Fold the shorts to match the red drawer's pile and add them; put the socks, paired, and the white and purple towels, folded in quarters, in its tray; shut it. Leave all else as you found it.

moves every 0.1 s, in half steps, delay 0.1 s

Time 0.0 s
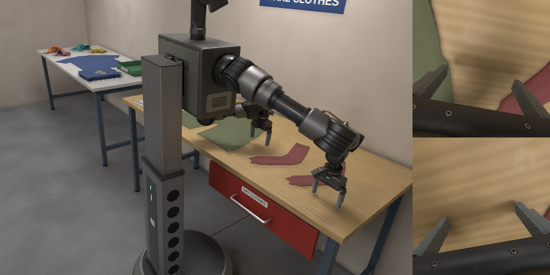C526 R626694515500600500446500584110e597601468 L574686631500600500554500416110e501653640

hold
E508499
E530496
E561492
E594487
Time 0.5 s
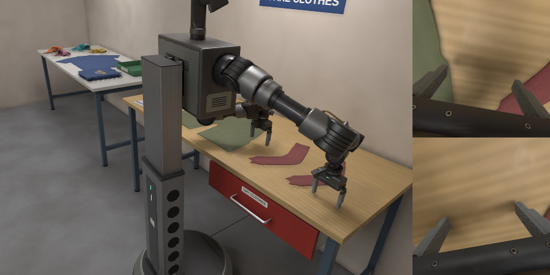C526 R626694515500600500446500584110e597600468 L574686631500600500554500416110e501653640

E622483
E641481
E650480
E648480
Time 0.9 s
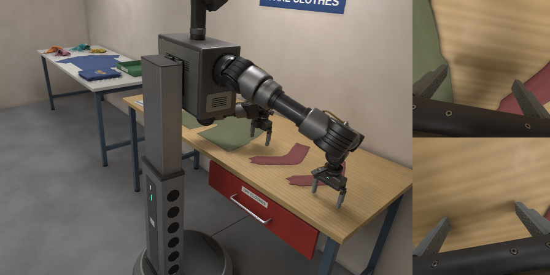C526 R626694515500600500446500584110e597600468 L574686631500600500554500416110e501653640

E634482
E608485
E574490
hold
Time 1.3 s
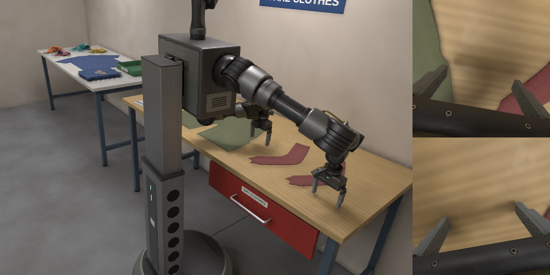C526 R626694515500600500446500584110e597601468 L574686631500600500554500416110e501653640

hold
hold
hold
hold
hold
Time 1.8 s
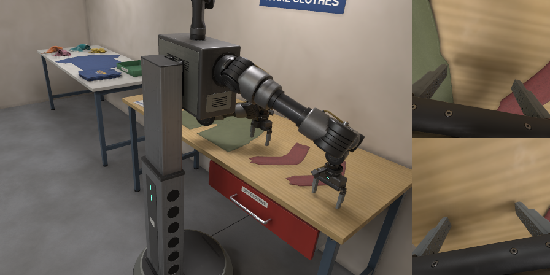C526 R626694515500600500446500584110e597601468 L574686631500600500554500416110e501653640

hold
R500496500 L500496500
R500484500e500484500 L500484500e500484500
R500466500e500466500 L500466500e500466500
R500454500e500454500 L498454500e500456500
R498450500e500454500 L498452500e500456502
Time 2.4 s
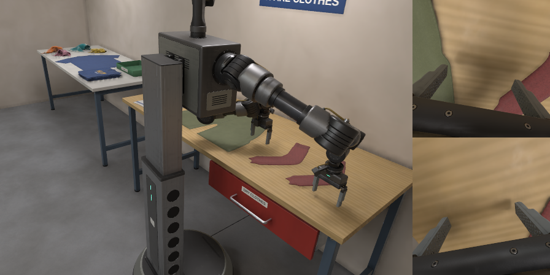C526 R626691515500600500446500584110e597597468 L574683631500600500554500416110e501650640

R498456500e500458500 L498458500e500458500
R500470500e499466502 L500470500e498464499
L500488500
hold
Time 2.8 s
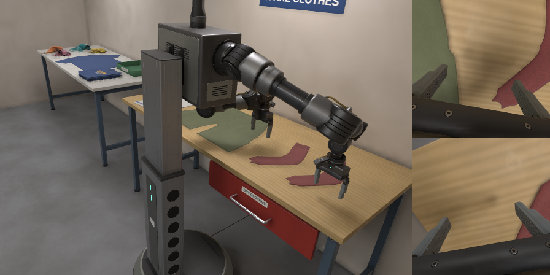C526 R626682515500600500446500584110e597588468 L574674631500600500554500416110e501642640

L500500500
hold
hold
B499500500
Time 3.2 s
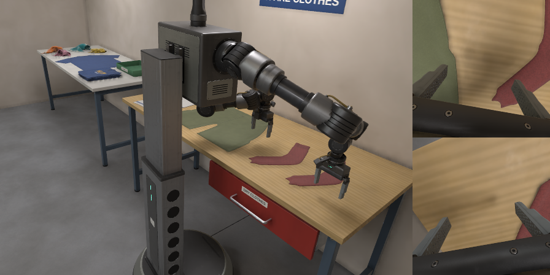C526 R626682515500600500446500584110e597588468 L574674630500600500554500416110e501641640

B495500500
B488500501
B481500502
B473500502
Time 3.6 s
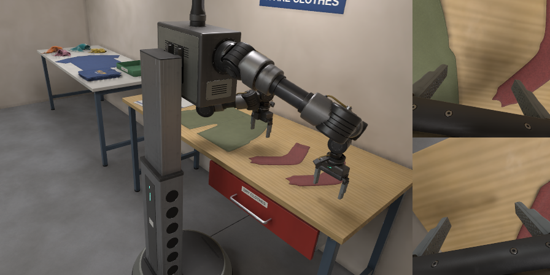C526 R624682514500600500446500584110e595588467 L572674630500600500554500416110e499641639

B466500503
B459500503
B454500504
B448500504
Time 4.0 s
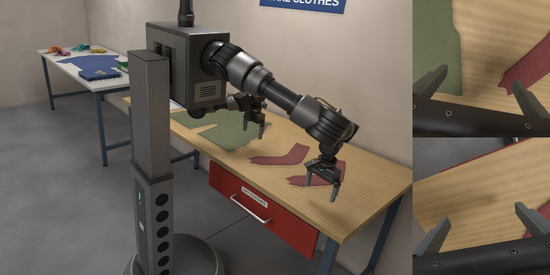C526 R613682508500600500445500584110e584588460 L560674623500600500555500416110e487641631

B442500505
B437500506
B434499506
R498498500 B430499506
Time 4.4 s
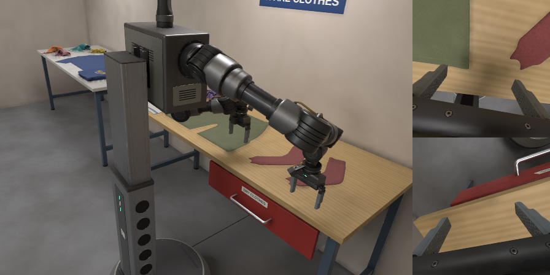C526 R594682496500600500444500583110e566588449 L539674611500600500556500417110e466641619

B430500504
B427500504
B426500506
B428499507
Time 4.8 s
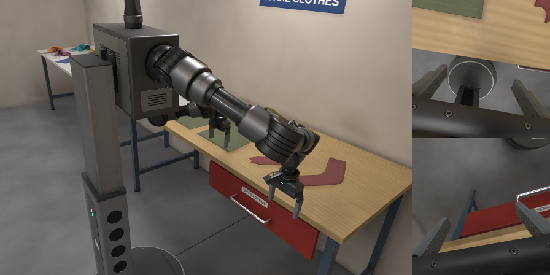C526 R569682482500600500443500582110e542588433 L513674595500600500557500418110e440641602

B428499506
B429500505
B432500503
B434500505
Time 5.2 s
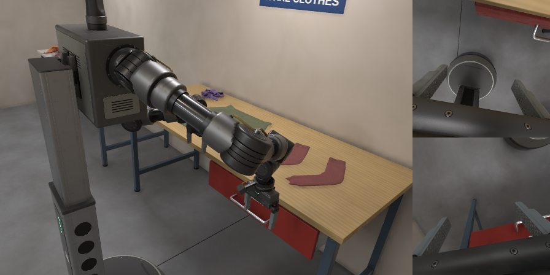C526 R545682467500600500441500581110e519588418 L486674579500600500559500419110e414641584

B438500506
B444500505
B450500505
B455500504
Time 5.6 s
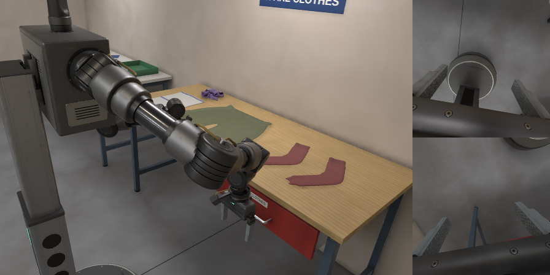C526 R524682453500600500440500580110e499588404 L464674564500600500560500420110e392641569

B462500503
B469500503
B475500502
B483500501
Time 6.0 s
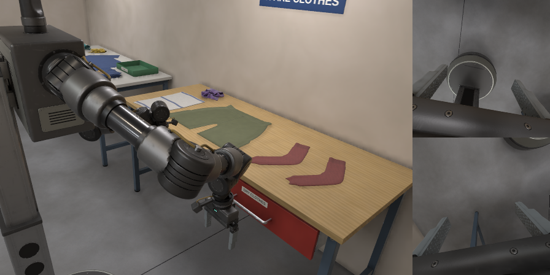C526 R511682444500600500439500580110e486588395 L450674555500600500561500420110e377641559

B491500501
hold
hold
hold
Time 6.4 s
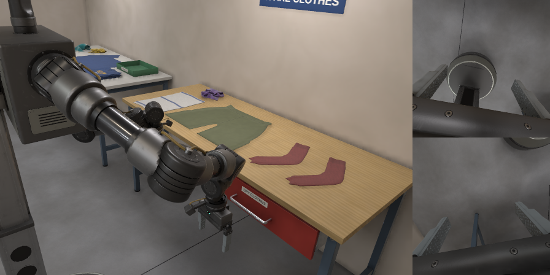C526 R507682442500600500439500579110e483588393 L446674552500600500561500421110e373641556

hold
hold
hold
hold
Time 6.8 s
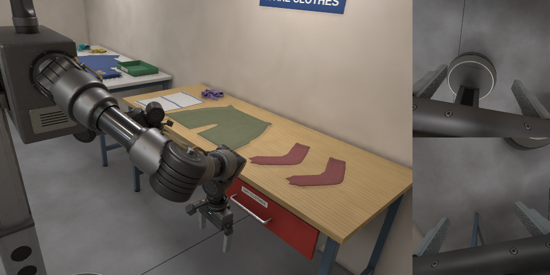C526 R508682442500600500439500579110e483588393 L446674552500600500561500421110e373641556

hold
E494499
E472496
E439491
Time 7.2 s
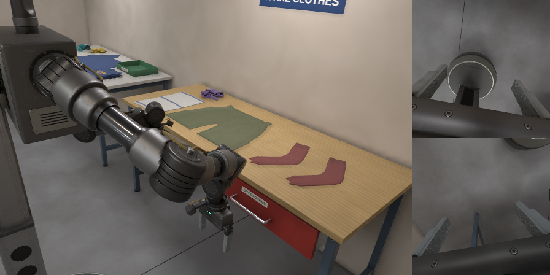C526 R508682442500600500439500579110e483588393 L446674553500600500561500421110e373641556

E406487
E383484
E377484
E390485
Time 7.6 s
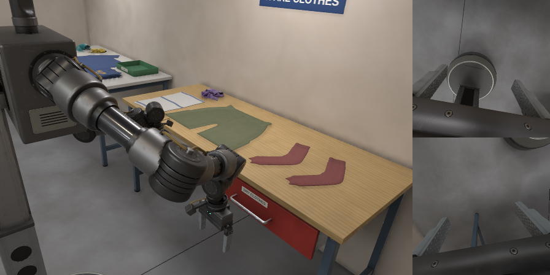C526 R508682442500600500439500579110e483588393 L446674552500600500561500421110e373641556

E419489
hold
hold
hold
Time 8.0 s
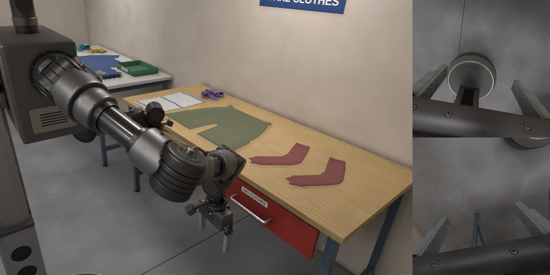C526 R508682442500600500439500579110e483588393 L446674552500600500561500421110e373641556

hold
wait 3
L500500503
L506496512505502496500
L515490532515504491500
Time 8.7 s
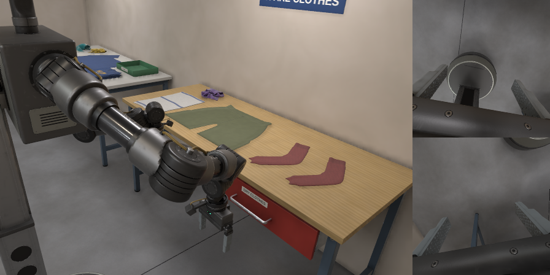C526 R508682442500600500439500579110e483588393 L446674553500600500561500421110e373641556

L527482556523506483500
L540472579531510476500e494492556
L549460594539516469500e492488569
L557446600545522464500e488480587
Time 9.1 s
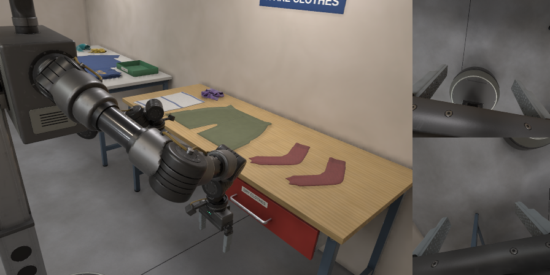C526 R508682442500600500439500579110e483588393 L452670563511598515557506418110e373640564

L562430599549528460500e486470603
L563418592547534458500e481460612
L556414579545542459500
L541418562541552463500e465438627
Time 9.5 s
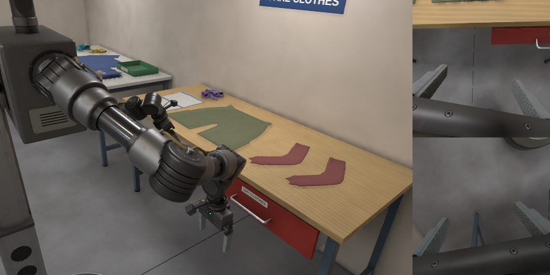C526 R508682442500600500439500579110e483588393 L465657583542581541545521413110e371634585

L517434543536558473500e455426627
L490454530528562484500e446414625
L457482522518560499500e437408613
L422506526512556514500e429400604
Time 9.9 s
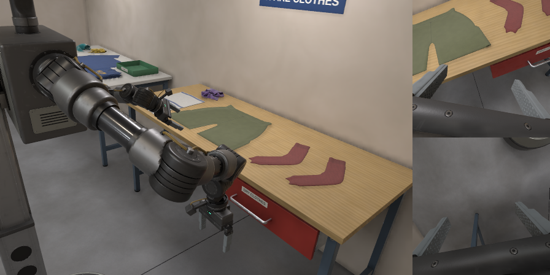C526 R508682442500600500439500579110e483588393 L469643593572559536515538409110e363618611

L384530532505550529500e420396593
L350544543500540543500e412396581
L319548554494528554500e409396566
L302544559490516558500e411402550
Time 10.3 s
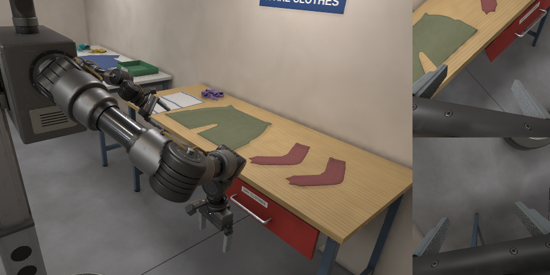C526 R508682442500600500439500579110e483588393 L447647600570570514475542413110e347598631

L291534558489504560500e411410537
L289522554489496560500e413420524
L300508542490490555500e422432513
L315500533490486553500e432446506
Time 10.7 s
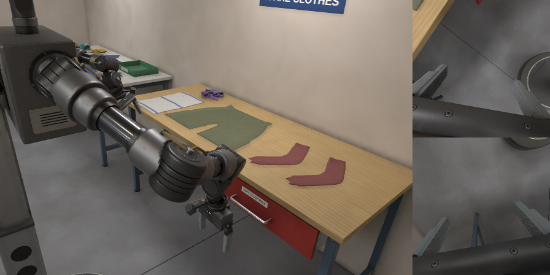C526 R508682442500600500439500579110e483588393 L406654612538592505458522412110e327579639

L340494523491484544500e444458500
L374490516493484535500e456466498
L405490508495488526500
L442492503497492518500
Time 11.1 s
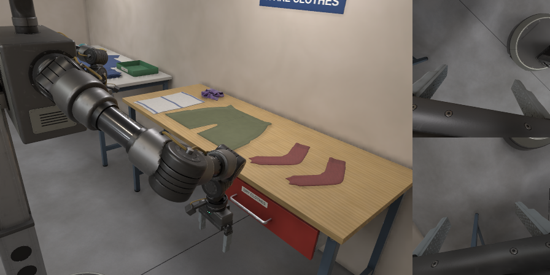C526 R508682442500600500439500579110e483588393 L370653618506600501464503407110e312569639

L476496502498496509500
L494500501
hold
hold
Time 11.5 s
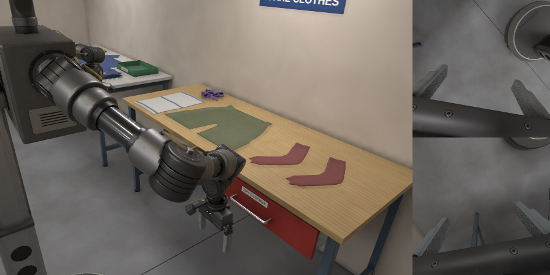C526 R508682442500600500439500579110e483588393 L365652618500600500467500406110e311568639

hold
R500504500 L500504500
R500512500e500512500 L500512500e500512500
R500526500e500526500 L500524500e500526500
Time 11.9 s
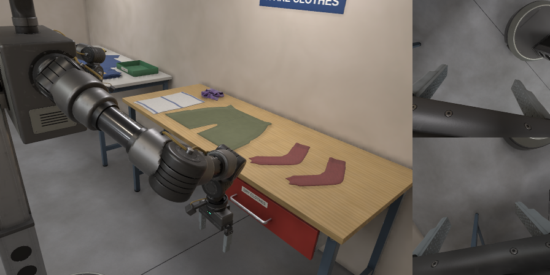C526 R508682442500600500439500579110e483588393 L365652618500600500467500406110e311568639

R500538500e500538500 L500536500e500538500
R500546500e500544500 L500546500e500544500
R500554500e499550502 L500556500e500550500
R500550500e499548502 L500550500e500548500
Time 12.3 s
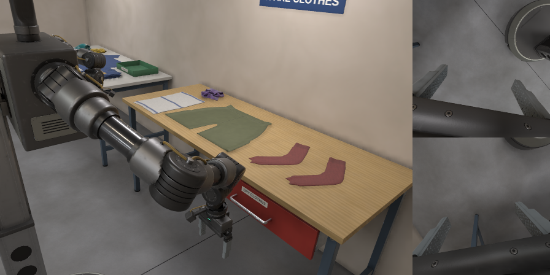C526 R508690442500600500439500579110e483595393 L365660618500600500467500406110e311575639

R500544500e500544500 L500544500e500542500
R500540500e500542500 L500540500e500542500
R500542500e500542500 L498544499e500544500
R500540500e500540500 L500542500e500542500
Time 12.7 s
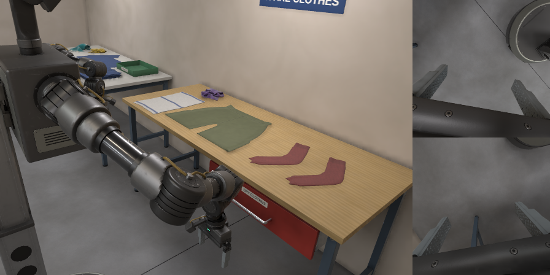C526 R508700442500600500439500579110e483605393 L365670618500600500467500406110e311585639

R500538500e500540500 L500538500e500540500
R500540500e500540500 L500538500e500540500
R500544500e500542500 L500542500e500542500
R500542500e500542500 L500544500e500542500
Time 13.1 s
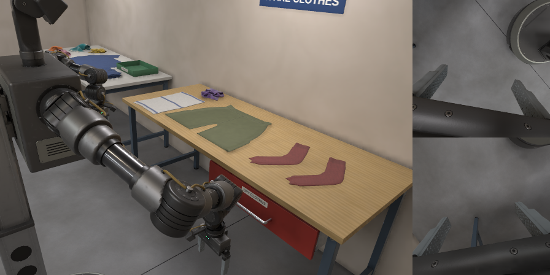C526 R508708442500600500439500579110e483613393 L365678618500600500467500406110e311594639

R500540500e500542500 L500542500e500540500
R500538500e500540500 L500538500e500540500
R500538500e500540500 L500538500e500540500
R500540500e500540500 L498540499e500540500
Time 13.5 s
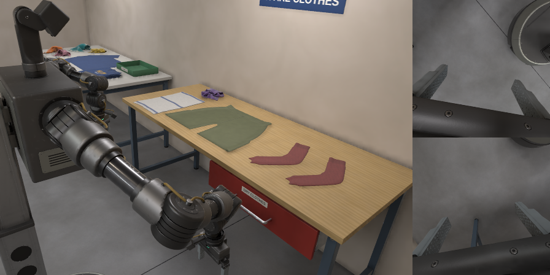C526 R508717442500600500439500579110e483622393 L365687618500600500467500406110e311602639

R500540500e500540500 L500540500e500540500
R500536500e501536498 L500534500e500538500
R500526500e501534496 L500526500e500534500
R500514500 L500514500
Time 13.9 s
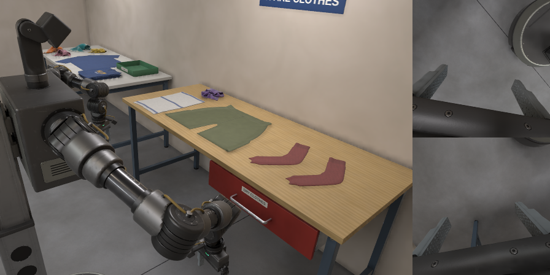C526 R508725442500600500439500579110e483630393 L365695618500600500467500406110e311611639

hold
hold
hold
hold
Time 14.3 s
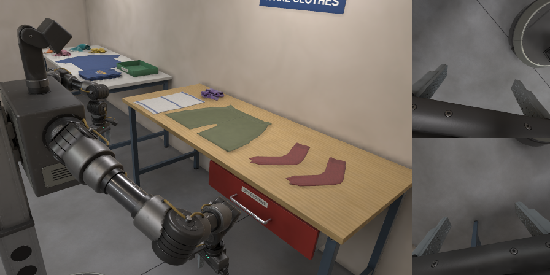C526 R508727442500600500439500579110e483633393 L365697618500600500467500406110e311613639

L500502500
R503500510499494494497
R509498527500486487500
R515498542499480482495
R519498548496476479500
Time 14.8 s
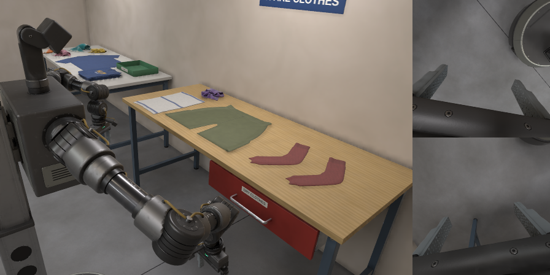C526 R509726446506600500434504575104e484634395 L365697618500600500467500406110e311613639

R518500549496476479497
R518498549497476478500
R516498548499476479497
R517498546499476479500
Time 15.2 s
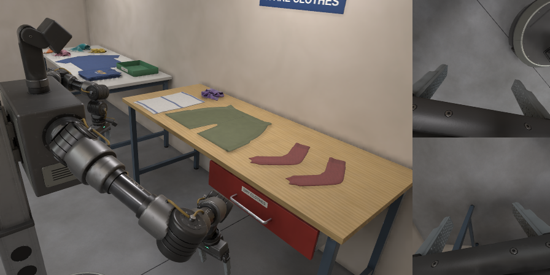C526 R512726454519598499425515564101e485637399 L365697618500600500467500406110e311613639

R517498546496476479496
R518496549496476479500
R518496549497476478497
R518496549499476479500
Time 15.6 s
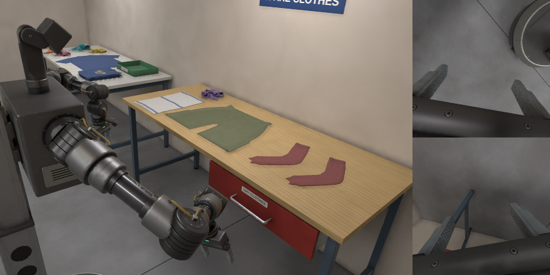C526 R517726466535594502417530548091e486642405 L365697618500600500467500406110e311613639

R516496548499476479497
R516496548499476479500
R515496549499476479497
R516496551499476479500
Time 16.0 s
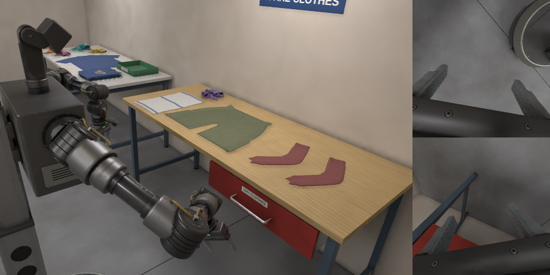C526 R520725474547588507416542535088e486644408 L365697618500600500467500406110e311613639

R515496549499476479497
R515496549499476479500e506502512
R515494549497476478497
R516494551497476478500
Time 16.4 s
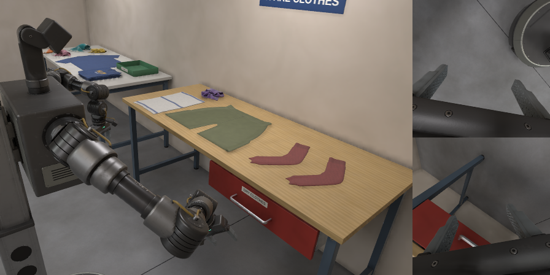C526 R523724485557581515418554519082e486646410 L365697618500600500467500406110e311613639

R515494549499476479497
R515496549499476479500
R515494549499476479497
R514494551499474479500
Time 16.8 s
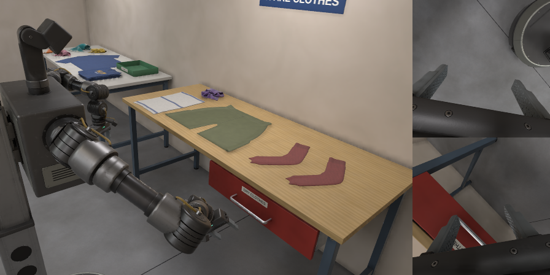C526 R527723495566571524426567505076e488646415 L365697618500600500467500406110e311613639

R514494551499474479497
R514496551497476478500
R514496551497476478497
R514494551499476479500
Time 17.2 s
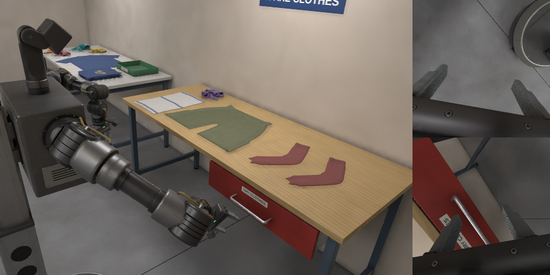C526 R530722506571562535437577491070e490647421 L365697618500600500467500406110e311613639

R512494553499476479497
R512494553499476479500e504504541
R511494551499476479496e504502541
R512494550499476479500
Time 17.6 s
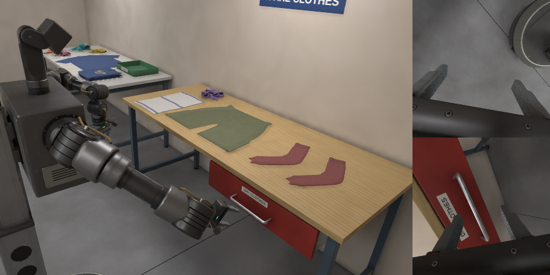C526 R532721517572551546452585480064e490648429 L365697618500600500467500406110e311613639

R508496539498480483500
R504496521
R501498506500496497500
hold
